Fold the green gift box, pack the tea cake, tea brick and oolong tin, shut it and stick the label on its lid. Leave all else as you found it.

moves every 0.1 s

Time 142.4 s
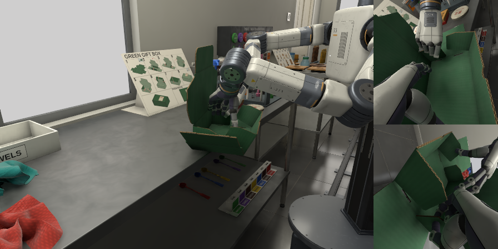C519 R534579493448585512476499403000t516536606i519550608m506546563r490543556l478542551e584515587 L532568452501600503516503401096t517533611i521375611m504373611r487375610l471381590e606546409

L501449492506488496500t499506493r500492493
L498467479509483495500t497502497m500498498
L496484466511479494500l499497496
L495500457512477493500t500500499
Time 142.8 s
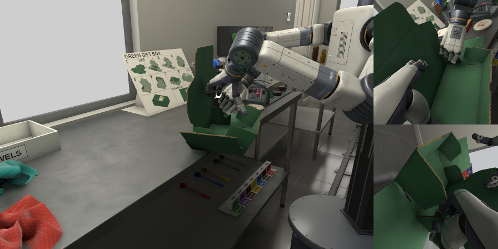C519 R534579493448585512476499403000t516536606i519550608m506546563r490543556l478542551e584515588 L531555443506598517541513410096t514536606i521370607m504370608r487370605l471379588e609542405

L495506455513476493500l499497496
L494509455513476493500l499497496e522501483
L494509456512476493500
L494509456512477493500l499497496
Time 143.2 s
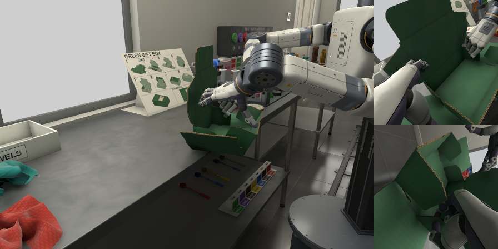C519 R534579493448585512476499403000t516536606i519550608m506546563r490543556l478542551e584516588 L529558425506593537570522432096t515536606i521370607m504370608r487370605l470378588e617542398

L495509456512477493500l499497496
L495509456512477494500l499497496
L496509457512476494500l499497496
L496514459512476495500
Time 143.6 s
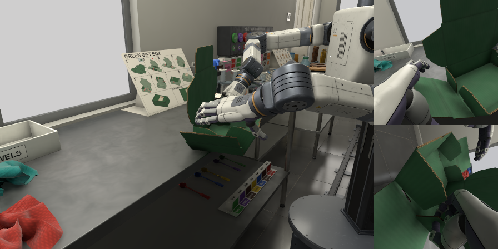C519 R534579493448585512476499403000t516536606i519550608m506546563r490543556l478542551e584516588 L527561408499584554590524463096t515536606i521370607m504370608r487370605l470378587e623543395

L496521464511476496500
Rt505517490 L497533474510476500500
L500541484508478502500
L506539500503493499500
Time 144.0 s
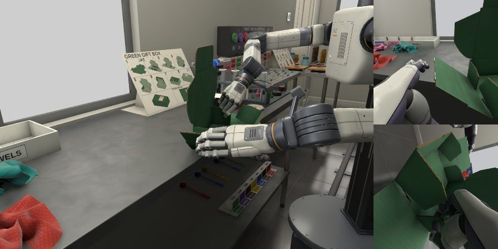C519 R534579493448585512476499403000t516536606i519550608m506546563r490543556l478542551e584516588 L527574399482577562596527496096t515536606i521370607m504370608r487370605l470377586e633550395

L509528513500507496500
L508509523499507502500
L506492526499501510500
L506484523500497513500e527511499
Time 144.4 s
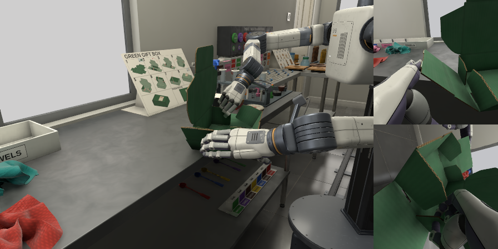C519 R534579493448585512476499403000t516536606i519550608m506546563r490543556l478542551e584516588 L530576408480576562594533490096t515536606i521370607m504370608r487370605l470377586e637555396

L504485520500498511500e521509501
L503489518500499509500
L503491519500500508500
L504492519500500507500
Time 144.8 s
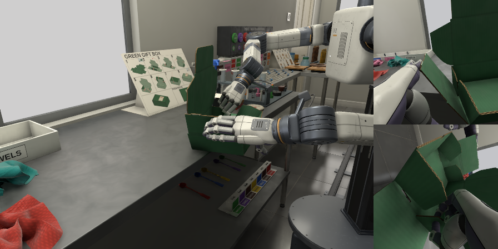C519 R534579493448585512476499403000t516536606i519550608m506546563r490543556l478542551e584516587 L531571415470573561589544491096t515536606i521370607m504370608r487370605l470377586e645558397

L504493520499500506500
L504494519499500505500
L504495519499500504500i501500500
L505497520498500504500i502501500
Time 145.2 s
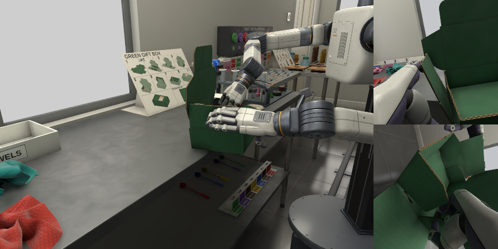C519 R534579493448585512476499403000t519536607i519550608m506546562r490543556l478542551e584516587 L533569423465572560586550491096t515536606i521370607m504370608r487370605l470377586e649561399

L505496519498500504500
L505498519498501503500
L505499517498501502500
L503500511
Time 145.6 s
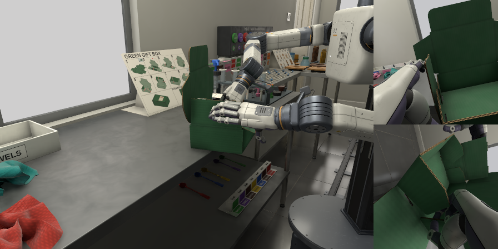C519 R534580493448585512476499403000t519536607i519550608m506546562r490543556l478542551e584516587 L535567430462572558584553489096t515536606i521370606m504370608r487370605l470377586e652563400

L501500505
L500501501500501500500
hold
Li501500501
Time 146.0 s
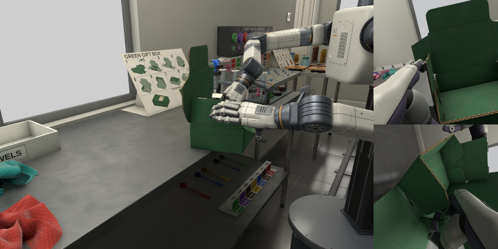C519 R534580493448585513476500403000t519536607i519550608m506546562r490543556l478542551e584516587 L535568431462572558584553488096t515536606i521370607m504370608r487370605l470377585e652563400

L499500500
L498499502t500493508i500512510m500512510r500511510l502511511
L495498504t500488510
L494496504t500490508i500513510m500512509r500512509l501512510
L496496502500499499500t500501500i500513508m500512508r500514508
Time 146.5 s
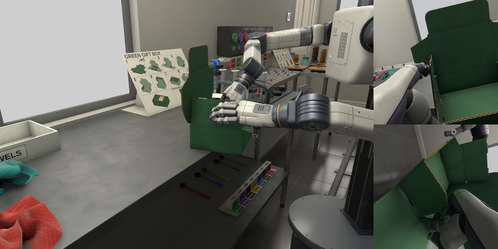C519 R534580493448585513476500403000t519536607i519550608m506546562r490543556l478542551e584516587 L534566432462572558584553488096t515527614i521381616m504381618r487381614l472389598e651563400

L498496500t500506496i500507505m500504503r500506503l500500499e500494494
L498496500t500498501i500504501m500501500r500504503l500499499
L498496500500499500500t500491504i501504501m500501499r500503502l499500500
L497496500t500490505i501504501l499500500
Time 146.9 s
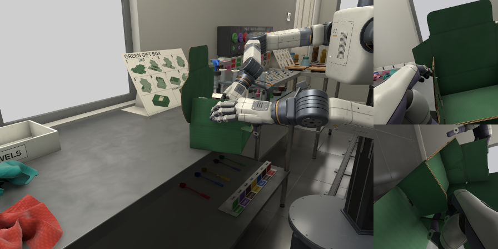C519 R534580493448585513476500403000t519536607i519550608m506546562r490543556l478542551e584516587 L533565432462573557584553489096t515525616i520389620m504387621r487389620l473395601e650561398

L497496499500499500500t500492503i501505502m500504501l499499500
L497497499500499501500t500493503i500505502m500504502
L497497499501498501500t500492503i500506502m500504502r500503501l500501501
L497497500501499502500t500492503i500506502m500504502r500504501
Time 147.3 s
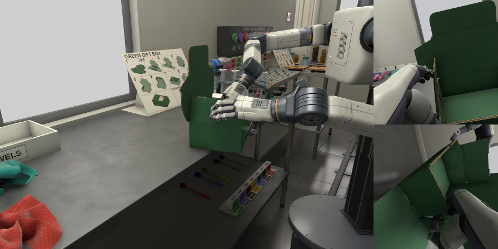C519 R534580493448585513476500403000t519536607i519550608m506546562r490543556l478542551e584516587 L532563431460572557584553491096t515515620i521394623m504391623r487392621l472394601e650560398

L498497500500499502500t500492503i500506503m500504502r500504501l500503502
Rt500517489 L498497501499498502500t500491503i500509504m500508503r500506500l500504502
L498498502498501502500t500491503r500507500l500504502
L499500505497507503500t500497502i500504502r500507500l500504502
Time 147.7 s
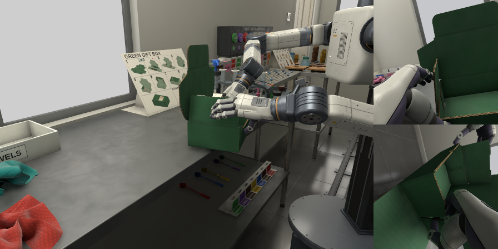C519 R534580493448585513476499403000t519536607i519550608m506546562r490543556l478542551e584516587 L531562431458571556583556491092t515507623i520402626m504399626r487400621l472400605e650561398

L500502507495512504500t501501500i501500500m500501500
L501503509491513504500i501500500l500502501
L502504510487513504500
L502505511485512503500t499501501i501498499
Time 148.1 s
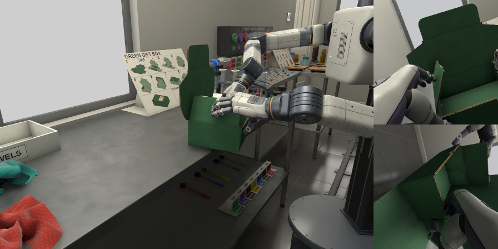C519 R534580493448585513475500403000t519536607i519550608m506546562r490543556l478542551e584516587 L531563434463575554576558472091t516508623i519404627m504400626r487403622l472403606e645561399

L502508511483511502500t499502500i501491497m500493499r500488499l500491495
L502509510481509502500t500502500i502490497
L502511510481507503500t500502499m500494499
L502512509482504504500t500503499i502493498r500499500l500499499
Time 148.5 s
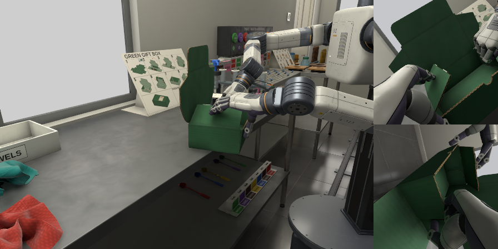C519 R534580493448585513475500403000t519536607i519550608m506546562r490543556l478542551e584516587 L532566437466586538569551449096t515511623i520398625m504394625r487392621l472394601e642557397

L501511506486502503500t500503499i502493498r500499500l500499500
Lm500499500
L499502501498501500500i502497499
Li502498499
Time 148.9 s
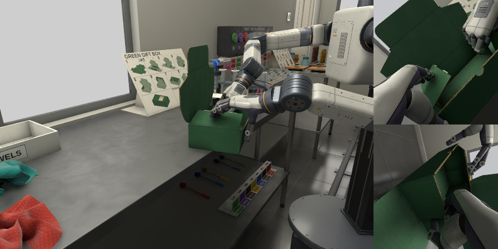C519 R534580493448585513475500403000t519536607i519550608m506546562r490543556l478542551e584516587 L533569439464589528567546442096t515514622i521392623m504392625r487391621l472394601e643556396

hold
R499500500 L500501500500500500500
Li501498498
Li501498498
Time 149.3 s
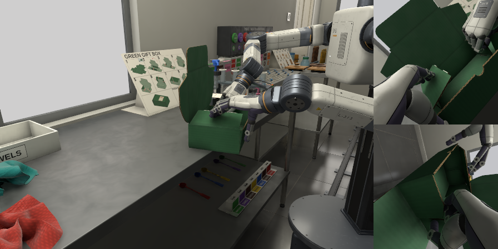C519 R534579493449585513475500403000t519536607i519550608m506546562r490543556l478542551e584516587 L533569439463589528567546442096t515514622i521392623m504392625r487391621l472394601e643556396

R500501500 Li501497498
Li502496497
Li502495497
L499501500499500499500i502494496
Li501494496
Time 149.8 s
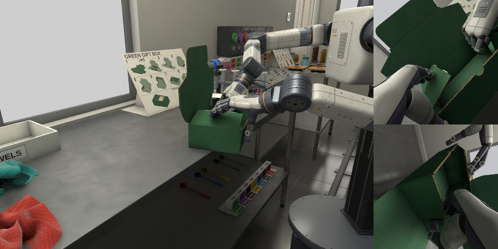C519 R534579493449585513475500403000t519536607i519550608m506546562r490543556l478542551e584516587 L533569439464589528567546442096t515514622i522390623m504392625r487391621l472394601e643556396

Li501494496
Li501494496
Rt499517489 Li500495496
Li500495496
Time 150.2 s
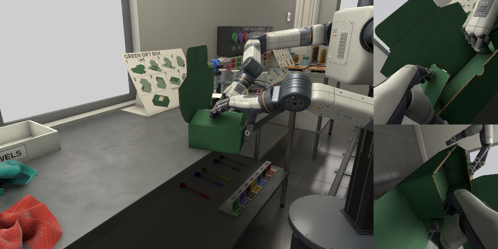C519 R534580493449585513475500403000t519536607i519550608m506546562r490543556l478542551e584516587 L532569439464589528567545442096t515514622i522387621m504392625r487391621l472394601e642555395

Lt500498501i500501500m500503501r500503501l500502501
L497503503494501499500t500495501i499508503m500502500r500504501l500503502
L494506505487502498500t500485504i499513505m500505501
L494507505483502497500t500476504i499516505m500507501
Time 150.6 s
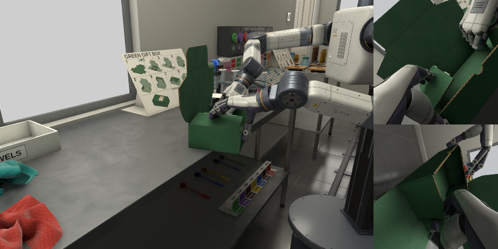C519 R534580493449585513475500403000t519536607i519550608m506546562r490543556l478542551e584516587 L532570440465591521567540437096t515509624i521395624m504394625r487395622l472396602e640554395

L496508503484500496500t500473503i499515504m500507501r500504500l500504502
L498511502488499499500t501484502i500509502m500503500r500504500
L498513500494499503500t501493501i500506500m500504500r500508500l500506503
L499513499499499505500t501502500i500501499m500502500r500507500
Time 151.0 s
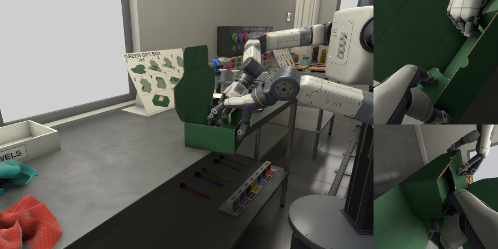C519 R534580493449585513475500403000t519536607i519550608m506546562r490543556l478542551e584516587 L531573440466594505568528432074t515493627i520408628m504400626r487400622l472401605e637551394

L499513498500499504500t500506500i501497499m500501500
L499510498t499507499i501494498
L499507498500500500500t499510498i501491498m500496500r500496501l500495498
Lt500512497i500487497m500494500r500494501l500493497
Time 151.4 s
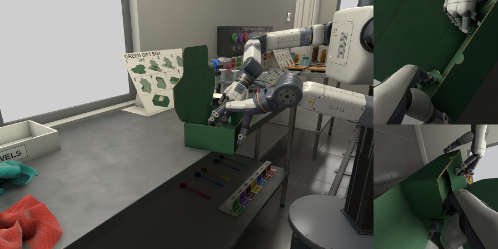C519 R534580493449585513475500403000t519536607i519550608m506546562r490543556l478542551e584516587 L530576439462592505567531432082t515501626i521407628m504400626r488400621l472402606e640553394

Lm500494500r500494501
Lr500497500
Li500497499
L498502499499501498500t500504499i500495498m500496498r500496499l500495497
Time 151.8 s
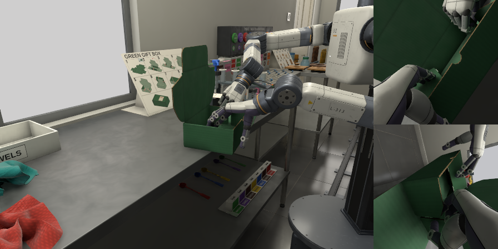C519 R534579493449585513475500403000t519536607i519550608m506546562r490543556l478542551e584516587 L530576439462592505567531432096t515510624i521397625m504393625r488393621l472398604e640553394

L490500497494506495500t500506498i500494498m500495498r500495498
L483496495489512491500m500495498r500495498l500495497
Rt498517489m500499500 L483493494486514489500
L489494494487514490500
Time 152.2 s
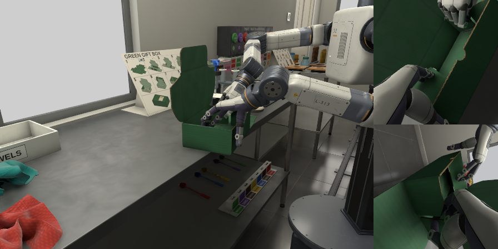C519 R534579493449585513475500403000t519536607i519550608m506546562r490543556l478542551e584516587 L526575437471596497559515421096t515516622i521392623m504387623r488387619l472393600e628549396

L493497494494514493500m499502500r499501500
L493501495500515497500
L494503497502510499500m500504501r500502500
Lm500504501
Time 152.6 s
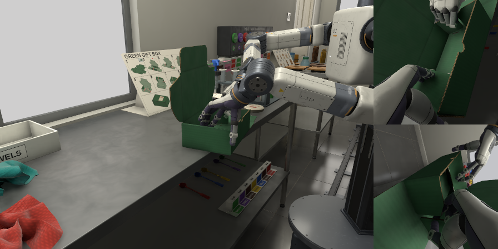C519 R534579493449585513475500403000t519536607i519550608m506545562r490543556l478542551e584516587 L524574435476597498544509410096t515516622i521391623m504387622r487388619l472392600e620547399

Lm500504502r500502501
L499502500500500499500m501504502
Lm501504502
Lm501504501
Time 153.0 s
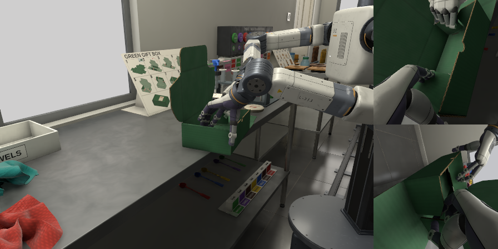C519 R534579493449585513475500403000t519536607i519550608m506545562r490543556l478542551e584516587 L523574435476597499542509410096t515516622i521391623m504389623r487390620l472392600e620547399

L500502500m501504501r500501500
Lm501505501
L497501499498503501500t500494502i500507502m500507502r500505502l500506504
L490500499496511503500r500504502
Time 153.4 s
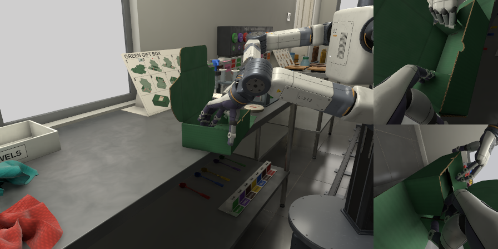C519 R534579493449585513475500403000t518536607i519550608m506545562r490543556l478542551e584516587 L523574435475597499539509408096t515513623i521397625m504392624r487392621l472396602e619547400

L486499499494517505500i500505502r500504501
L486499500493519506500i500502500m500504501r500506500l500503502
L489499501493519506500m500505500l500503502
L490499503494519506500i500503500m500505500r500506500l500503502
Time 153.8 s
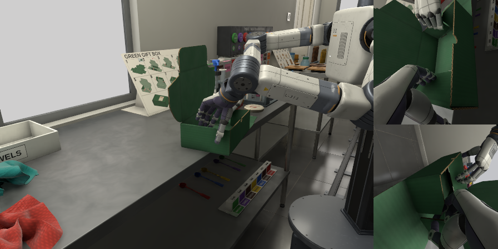C519 R534579493449585513475500403000t518536607i519550608m506545562r490543556l478542551e584516587 L518573436467594498513502401095t515510624i521400626m504399625r488399621l472401605e612545404

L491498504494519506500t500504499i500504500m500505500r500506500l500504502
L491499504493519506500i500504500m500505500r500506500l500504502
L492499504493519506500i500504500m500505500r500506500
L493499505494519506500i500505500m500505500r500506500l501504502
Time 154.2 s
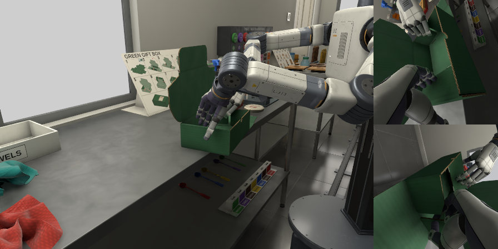C519 R534579493449585513475500403000t518536607i519550608m506545562r490543556l478542551e584516587 L514572437459591500486494401094t515513623i521404625m504405625r488407621l472405607e606543408

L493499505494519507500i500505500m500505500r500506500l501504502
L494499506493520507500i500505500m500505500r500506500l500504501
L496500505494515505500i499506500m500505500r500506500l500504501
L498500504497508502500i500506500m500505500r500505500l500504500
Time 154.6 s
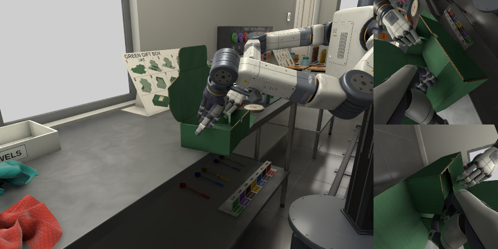C519 R534579493449585513476500403000t518536607i519550608m506545562r490543556l478542551e584516587 L512571440452588504464484408088t515513623i521409625m505411625r488415621l473414610e601540411

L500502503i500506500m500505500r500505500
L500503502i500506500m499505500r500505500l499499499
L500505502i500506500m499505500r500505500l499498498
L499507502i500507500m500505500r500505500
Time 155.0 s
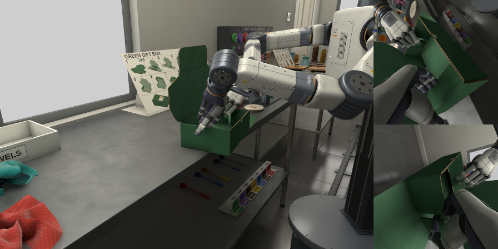C519 R534579493449585513476500403000t518536607i519550608m506545562r490543556l478542551e584516587 L512572441452588504463484409083t515513623i521414625m504418625r488421621l473416610e601541411

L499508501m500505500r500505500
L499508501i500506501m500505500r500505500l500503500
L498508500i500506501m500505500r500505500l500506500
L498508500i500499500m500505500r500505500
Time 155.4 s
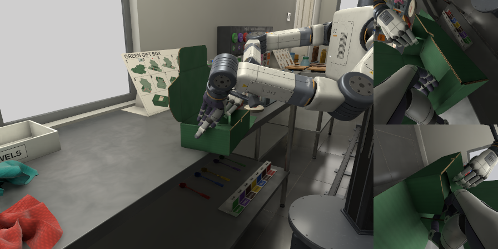C519 R534579493449585513476500403000t518536607i519550608m506545562r490543556l478542551e584516587 L512575441452588504463484408076t515513623i521420626m504424625r488427621l473420609e601542412

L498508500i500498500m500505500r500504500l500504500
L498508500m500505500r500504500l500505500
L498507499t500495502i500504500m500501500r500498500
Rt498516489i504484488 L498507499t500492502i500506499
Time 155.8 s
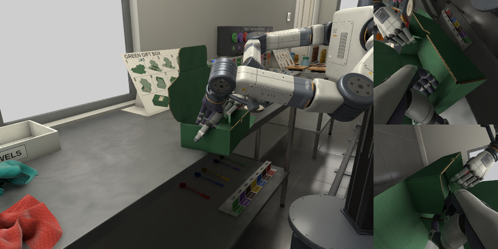C519 R534579493449585513476500403000t518536607i519550608m506545562r490543556l478542551e584516587 L512577441452588504463484408072t515511623i521420626m504428625r488430621l473425609e601543412

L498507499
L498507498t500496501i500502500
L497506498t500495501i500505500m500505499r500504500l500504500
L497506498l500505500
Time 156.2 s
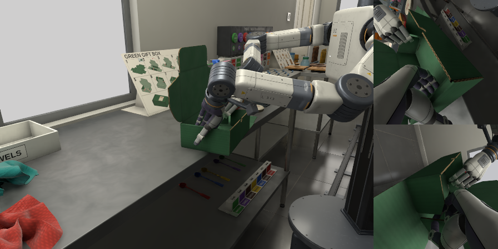C519 R534579493449585513476500403000t518536607i519550608m506545562r490543556l478542551e584516587 L511579441452588504463484409061t515503625i521426625m504429625r488430621l473428609e601543413

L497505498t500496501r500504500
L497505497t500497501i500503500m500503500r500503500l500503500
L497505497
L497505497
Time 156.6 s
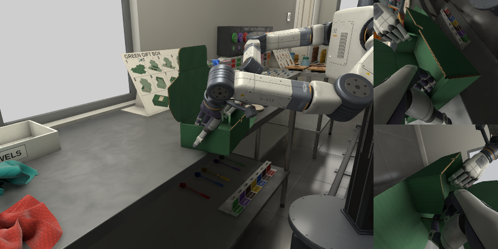C519 R534579493449585513476500403000t518536607i519550608m506545562r490543556l478542551e584516587 L510581440452588504463484409055t515500626i521429625m504432625r488434621l472432609e600543414

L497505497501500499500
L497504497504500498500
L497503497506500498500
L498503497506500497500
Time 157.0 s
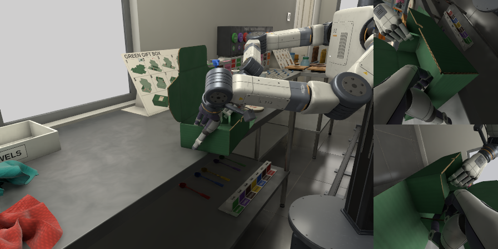C519 R534579493449585513476500403000t518536607i519550608m506545562r490543556l478542551e584516588 L510582439454588509462490408055t515500626i521429625m504432625r488434621l472432609e599542415

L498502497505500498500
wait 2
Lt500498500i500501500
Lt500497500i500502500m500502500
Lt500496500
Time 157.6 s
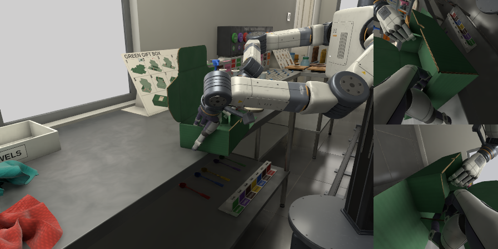C519 R534579493449585513476500403000t517536607i519550608m506545562r490543556l478542551e584516588 L509582439455589512462494408051t515497626i521430625m504432625r488434621l472432609e598542416

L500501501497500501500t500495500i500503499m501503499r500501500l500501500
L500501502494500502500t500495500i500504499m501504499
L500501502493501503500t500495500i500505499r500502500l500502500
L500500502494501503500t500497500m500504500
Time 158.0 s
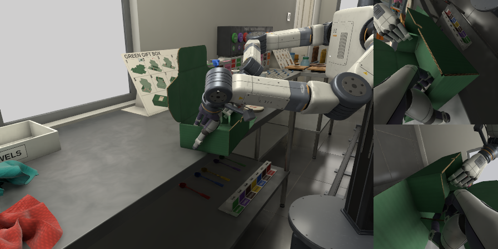C519 R534579493449585513476500403000t517536607i519550608m506545562r490543556l478542551e584516588 L509582439453588506462486409044t515491626i521432624m504434625r488435621l472433609e599542415

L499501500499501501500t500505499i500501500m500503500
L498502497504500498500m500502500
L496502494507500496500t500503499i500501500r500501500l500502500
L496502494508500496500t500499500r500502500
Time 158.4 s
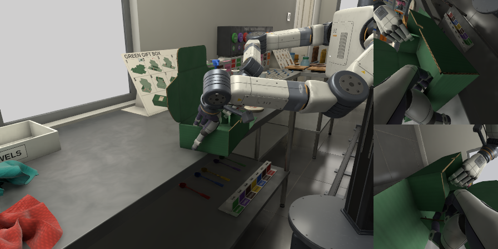C519 R534579493448585512476499403000t517536607i519550608m506545562r490543556l478542551e584516588 L509582438455589511461492408048t515496625i521431625m504434625r488436621l472435609e597542416

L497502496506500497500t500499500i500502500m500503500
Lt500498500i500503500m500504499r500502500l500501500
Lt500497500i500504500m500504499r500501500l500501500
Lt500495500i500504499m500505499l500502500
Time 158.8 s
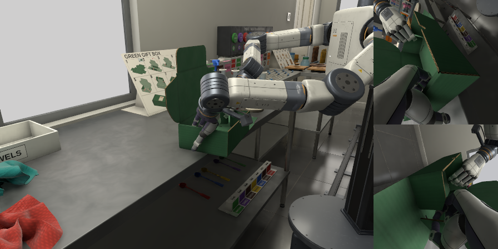C519 R534579493448585512476499403000t516536607i519550608m506545562r490543556l478542551e584516588 L509582438457589515460496408043t515493625i521434625m504436625r488438621l472436609e596540418

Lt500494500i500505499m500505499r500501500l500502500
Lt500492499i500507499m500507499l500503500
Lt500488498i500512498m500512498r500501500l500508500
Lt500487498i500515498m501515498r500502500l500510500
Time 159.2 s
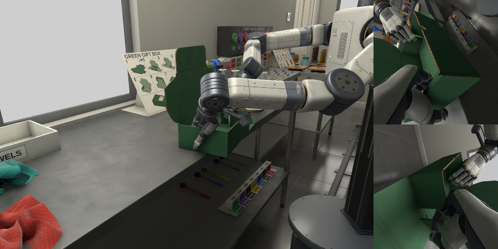C519 R534579493448585512476499403000t516536607i519550608m506545562r490543556l478542551e584516588 L509582438457589515460497408028t515482624i521438625m503440626r488439621l472443609e596540418

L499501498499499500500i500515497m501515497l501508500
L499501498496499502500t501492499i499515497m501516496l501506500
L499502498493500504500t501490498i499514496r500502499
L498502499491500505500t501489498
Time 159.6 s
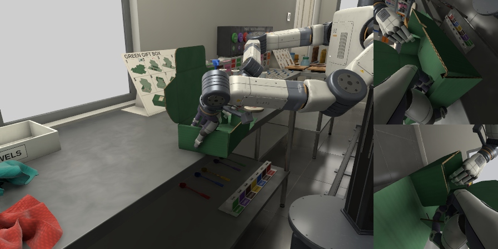C519 R534579493448585512476499403000t515536607i519550608m506545562r490543556l478542551e584516588 L509581438455589512459491409020t516480624i521444626m504446627r488441621l472450609e596541417

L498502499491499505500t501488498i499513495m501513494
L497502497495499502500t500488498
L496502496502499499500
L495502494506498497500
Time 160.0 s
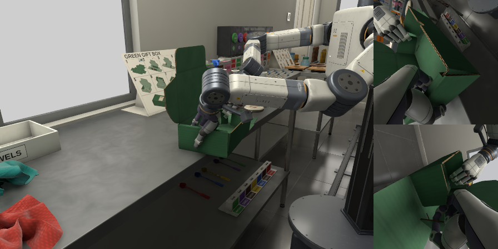C519 R534579493448585512476499403000t515536607i519550608m506545562r490543556l478542551e584516588 L508582437454588510459489409012t516476623i521448624m505449626r488442621l473451609e597541417

L496502494508499496500t500484497i499516495m500513494
L497502495506499497500t501483496
Lt501481495i497516494m500513493r500501500
Lt502478494i496513494
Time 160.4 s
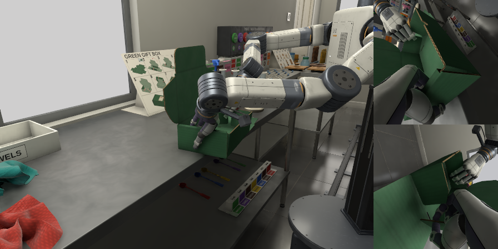C519 R534579493448585512476499403000t515536607i519550608m506545562r490543556l478542551e584516588 L508582436457589515460496409004t515473623i523455624m504453625r488442621l473451609e594538419

hold
Lt504477493i497513493m501511494r500501500
Re499495498
Re498485496 Lt505476492i499515492m501512493r500501500
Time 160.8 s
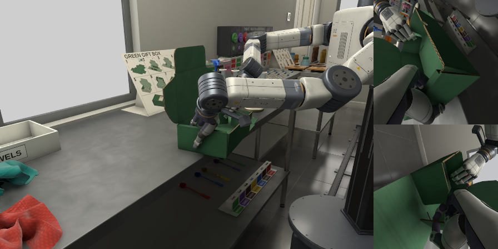C519 R534579493448585512476499403000t515536607i519550608m506545562r490543556l478542551e584515587 L508582436457589515460496409004t515472623i521454624m505453625r488443621l473451609e594538419

Re497474492
Re497470489 Lt504474491i497516492m500513492r500502500
Re498474488 Lt505473491
Lt505472490i497518491m501514491
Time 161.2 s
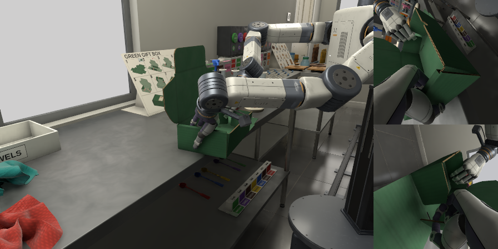C519 R534579493448585512476499403000t515536607i519550608m506545562r490543556l478542551e583505584 L508582436457589515460496409004t515472623i522454624m504453625r488445621l473451609e594538419

Lr500502499
hold
hold
R500501497500505500500t502517489i503485489 L500502502500500500500
R501501495500511500500e499504489 L501502505500501500500
